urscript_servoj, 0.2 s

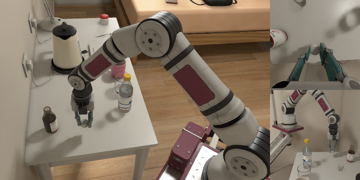R joints 95 52 10 91 -14 38 -118, 281 -573 83, 0 -1 -100, -65 76 0, 30. Torso joints 429. Camera 753 -117 917, -64 -33 -70, -53 84 9
servoj([1.6543, 0.9014, 0.1805, 1.5963, -0.2360, 0.6591, -2.0652])
rq_move(190)
set_torso([0.429])

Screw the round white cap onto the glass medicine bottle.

servoj([1.6467, 0.8861, 0.2206, 1.4670, -0.2401, 0.8095, -2.1274])
rq_move(255)
